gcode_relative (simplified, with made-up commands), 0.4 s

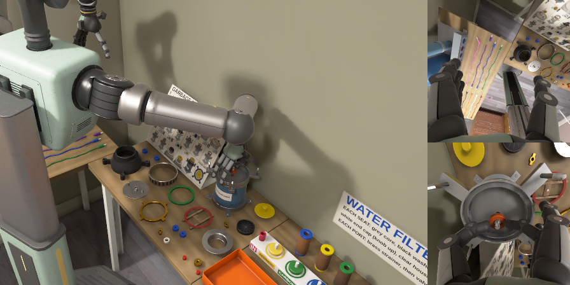R 483 -442 159, 1 2 -100, -94 35 0, 23, tips 0 -23 130, 23 77 145, 0 18 131, -23 77 145. L 476 236 472, 0 0 -100, 0 -100 0, 126, tips 0 76 145, 23 -74 147, 0 -74 147, -23 -74 147. Base. Camera -635 -915 1201, 71 36 -60, 50 -86 7

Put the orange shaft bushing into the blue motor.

T1 G91 G1 X0.2 Y-0.2 Z-14.5 A0.0 B0.0 C0.0 S7.7
